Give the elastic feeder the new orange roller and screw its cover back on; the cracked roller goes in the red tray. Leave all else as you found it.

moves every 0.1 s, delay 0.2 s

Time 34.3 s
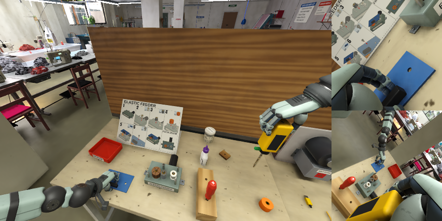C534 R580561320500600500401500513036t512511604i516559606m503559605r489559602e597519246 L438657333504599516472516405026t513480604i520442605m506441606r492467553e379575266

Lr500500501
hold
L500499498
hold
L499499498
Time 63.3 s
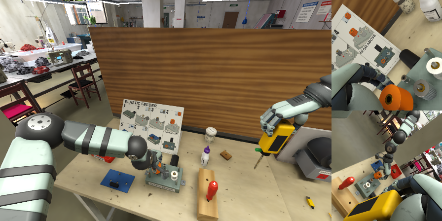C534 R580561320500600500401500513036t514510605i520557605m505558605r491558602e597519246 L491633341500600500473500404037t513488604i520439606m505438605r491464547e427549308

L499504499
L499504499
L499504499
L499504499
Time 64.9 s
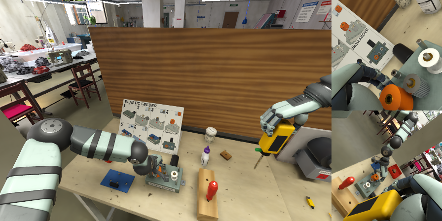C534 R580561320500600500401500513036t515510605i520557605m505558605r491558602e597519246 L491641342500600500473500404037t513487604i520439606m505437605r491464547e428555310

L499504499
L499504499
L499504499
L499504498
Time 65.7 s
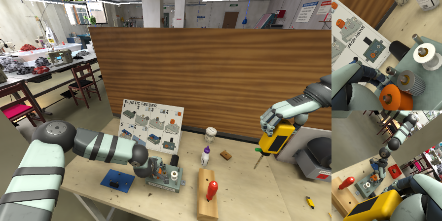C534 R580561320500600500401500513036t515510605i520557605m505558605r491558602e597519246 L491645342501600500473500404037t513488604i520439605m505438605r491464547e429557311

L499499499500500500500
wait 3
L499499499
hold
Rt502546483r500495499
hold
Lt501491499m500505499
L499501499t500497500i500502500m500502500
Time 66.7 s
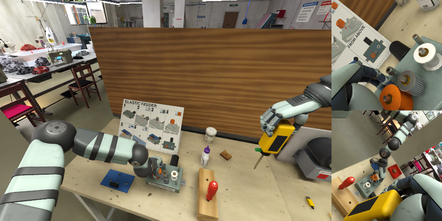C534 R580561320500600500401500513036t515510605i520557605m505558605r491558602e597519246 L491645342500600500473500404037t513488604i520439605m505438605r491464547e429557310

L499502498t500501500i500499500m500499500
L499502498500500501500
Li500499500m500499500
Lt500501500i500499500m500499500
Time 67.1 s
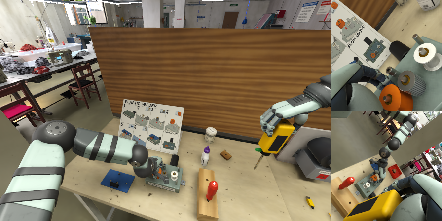C534 R580561320500600500401500513036t515510605i520557605m505558605r491558602e597519246 L491645342501600501473501404039t513489604i520439606m505437605r491464547e429557311

Lt500503500i500497500m500497500
Lt500507500i500491500m500492500r500501502
Li500490500m500492500r501502505
Lt500503500i500493500r501502506
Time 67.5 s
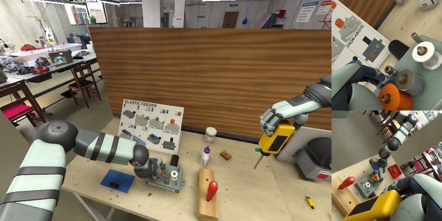C534 R580561320500600500401500513036t515510605i520557605m505558605r491558602e597519246 L491646342499600500473500404042t513490604i520437606m506435605r491464547e430557311

Lt500499500r500502505
Lr500501504
Lr500500503
hold
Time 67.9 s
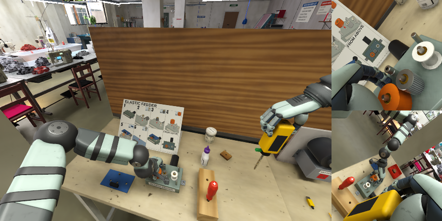C534 R580561320500600500401500513036t515510605i520557605m505558605r491558602e597519246 L491646342500600500473500404055t513495604i520427606m506428605r492466552e430557311

hold
L499491499
L498482499
L494474498
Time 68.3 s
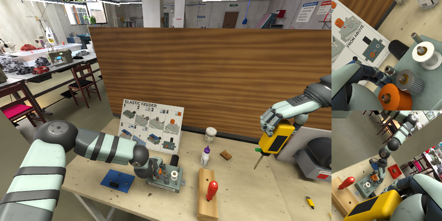C534 R580561320500600500401500513036t515510605i520557605m505558605r491558602e597519246 L491645342500600500473500404054t513494604i520427606m506427605r492466555e430557311

L486472496t500498500m500502500
L471479493502501499500t500494500i500504500m500505500
L456490491503501498500t500491500i500507500m500509500
L446498489503501498500t499490500i500510500m500510500e439512470
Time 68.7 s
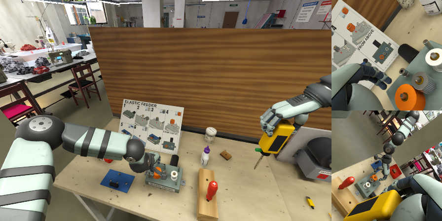C534 R580561320500600500401500513036t515510605i520557605m505558605r491558602e597519246 L487635341500600501473501404053t513493604i520427606m506428605r492466555e426551308

L445501489503501499500t499496500i500504500m500505500e438521464
L446505489503500499500t500497500i500505500m500504500
L447510489503500499500
L448513489503501499500t501494499i499505499m500504499r500500499
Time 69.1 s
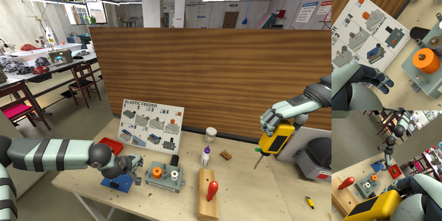C534 R580561320500600500401500513036t515510605i520557605m505558605r491558602e597519246 L466635337502600506471506404035t512484605i520436606m506438605r492466555e402554295

L450516489503501499500t500499500i500502500m500501500r500500501
L459521491503501499500t500498500i500502500m500501500r500500501
L470525493t500501500i500499500m500499500r500500501
L484523496
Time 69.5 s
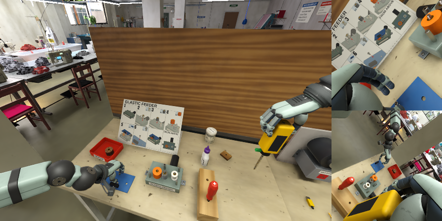C534 R580561320500600500401500513036t515510605i520557605m505558605r491558602e597519246 L445641333504599510471510405029t513481604i520440605m506440605r492466555e381569272

L495517498501500501500t500501500i500499500
L499509499
L500503499
hold
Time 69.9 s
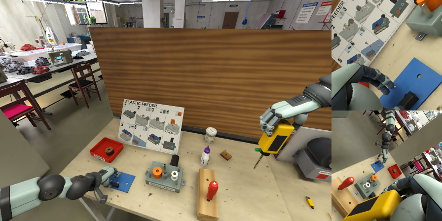C534 R580561320500600500401500513036t515510605i520557605m505558605r491558602e597519246 L439650332504599511471512405030t513482604i520439605m506440605r492466556e378576262

hold
hold
hold
L501499499
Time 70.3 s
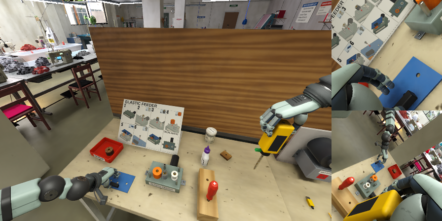C534 R580561320500600500401500513036t515510605i520557605m505558605r491558602e597519246 L439650333504599511471512405030t513482604i520439605m506440605r492466556e378576263

L502499499
hold
hold
hold
L499507498500499500500
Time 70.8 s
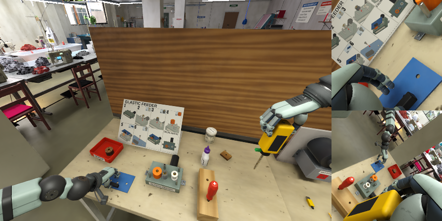C534 R580561320500600500401500513036t515510605i520557605m505558605r491558602e597519246 L439650333504599511471512405030t513482604i520439605m506440605r492466556e378576263

L498514498500498500500
L499517498
L500514498
L500509498
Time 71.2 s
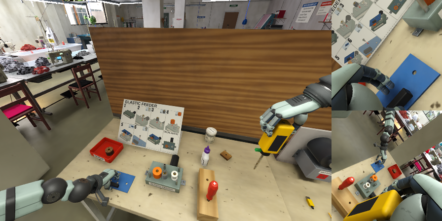C534 R580561320500600500401500513036t515510605i520557605m505558605r491558602e597519246 L439654332503599511472512405030t513482604i520439605m506440605r492466556e378576264

hold
hold
Lt500499500i500502500m500501500
Lt500495500i500505500m500504500
Li500505500
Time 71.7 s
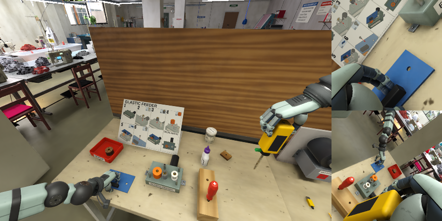C534 R580561320500600500401500513036t515510605i520557605m505558605r491558602e597519246 L439657332503599511472512405030t513482604i520439605m506440605r492466556e379576267

Li500505500m500504500
Lt500496500i500505500m500504500
Li500505500m500504500
Lt500497500i500506500m500504500
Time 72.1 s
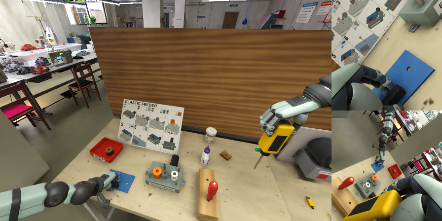C534 R580561320500600500401500513036t515510605i520557605m505558605r491558602e597519246 L439657332503599511472512405022t513478604i520444605m506443605r492466556e379576266

Lt500496500i500506500m500504500
Li500506500m500504500
Lt500498500i500503500m500505500
Lt500501500i500501499m500505500
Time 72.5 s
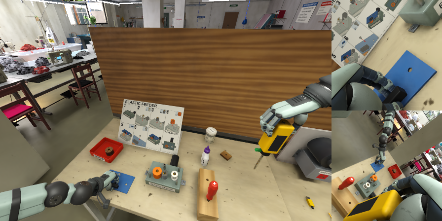C534 R580561320500600500401500513036t515510605i520557605m505558605r491558602e597519246 L439657332503599511472512405013t513474604i520450606m506448605r492466556e379576267

Lt500499500i499502499m500501500
Lt500493498i499505498r500500499
Lt501488496i499507498m499502498r500500497
Lt501486496i499507498m499504498
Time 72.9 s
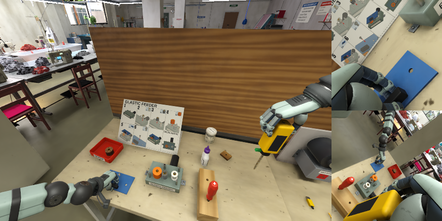C534 R580561320500600500401500513036t515510605i520557605m505558605r491558602e597519246 L439657332503599511472512405011t513476605i520452606m506452606r492466556e379576266

hold
Lt501488497i498507498m500505498r500500498
Lr500500498
Li498508497r500500498
L500499499
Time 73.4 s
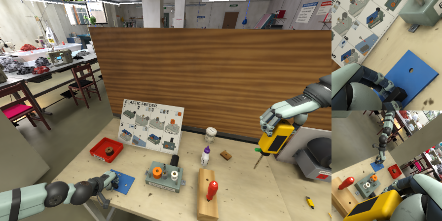C534 R580561320500600500401500513036t515510605i520557605m505558605r491558602e597519246 L439657332503599511472512405009t512473604i520453606m505451605r492466552e379576267

L500493499r500500498
L500487499
L502482499
L506479499t502488496r500499498
L514476500
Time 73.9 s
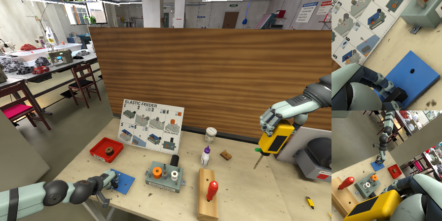C534 R580561320500600500401500513036t515510605i520557605m505558605r491558602e597519246 L439655332503599511472512405009t512473605i520453606m505451605r492466550e379576265

L521473501501500500500
L530470501
L538470500r500499499
L543474500501499500500e533467551
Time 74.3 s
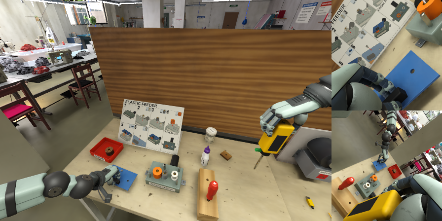C534 R580561320500600500401500513036t515510605i520557605m505558605r491558602e598519246 L444645333504599512472512405009t512473604i520453606m505451605r492465548e380573268

L546478501e543465552
Rt501546483r500494498 L549482501501500499500e554463551
L550485501502500500500e562464546
L550488500
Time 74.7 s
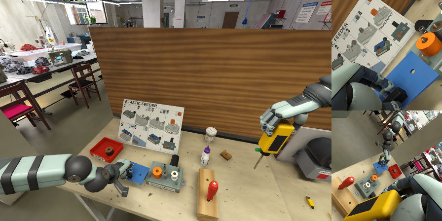C534 R580561320500600500401500513036t515510605i520557605m505558605r491558602e597519246 L461634333503599513473513405009t512473604i520453606m505451605r492464547e393559287

L550490500501499499500
L548490500501499499500
L544493500
L533502499501500500500
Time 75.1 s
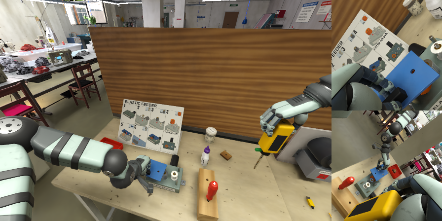C534 R580561320500600500401500513036t513510605i520557605m505558605r491558602e597519246 L482629334504599515473515405009t512473604i520453606m505451605r492464547e419546303

L521511499e529510510
L509515499
Rt504546483 L502514499
L499508499
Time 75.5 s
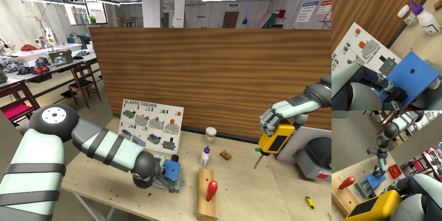C534 R580561320500600500401500513036t513510605i520557605m505558605r491558602e596519246 L496630334503599516473516405009t512473604i520453606m505451605r492464547e439544308

L499502499t503488497i499507498m499506497
hold
hold
hold
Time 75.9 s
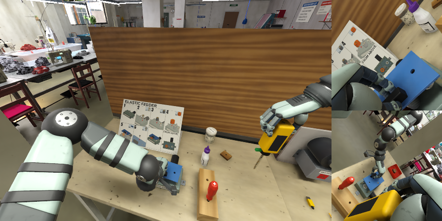C534 R580561320500600500401500513036t514510605i520557605m505558605r491558602e597519246 L498634334504599516473516405009t512473604i520453606m505451605r492464547e441547309

hold
L498499498
L497499498
hold
hold
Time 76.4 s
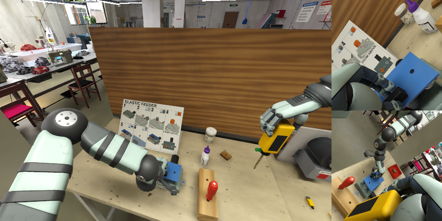C534 R580561320500600500401500513036t514510605i520557605m505558605r491558602e597519246 L498634334504599516473516405009t513473605i521453606m505451605r492464547e441547310

hold
L499500500500499499500
L500502501500497497500
L500503501500496496500
